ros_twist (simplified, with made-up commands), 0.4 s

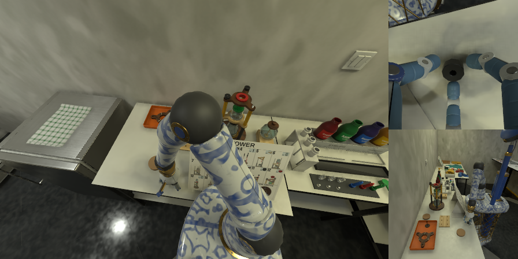R 228 302 20, 0 0 -100, 69 73 0, 38, tips 0 -27 147, 24 13 147, -23 14 147. Base. Head 8 53. Camera 13 162 774, 59 8 -80, 14 -99 0

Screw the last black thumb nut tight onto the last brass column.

twist: {linear: {x: 0.000, y: 0.000, z: 0.000}, angular: {x: 0.00, y: 0.00, z: 0.00}}
gripper: {position: 0.011}
thumb: {thumb_x: 0.000, thumb_y: 0.017, thumb_z: 0.000}
index: {index_x: -0.015, index_y: -0.009, index_z: -0.001}
middle: {middle_x: 0.018, middle_y: -0.009, middle_z: -0.001}
cmd_vel: {linear: {x: 0.000, y: 0.000}, angular: {z: 0.000}}
head: {pan: 0.00, tilt: 0.00}
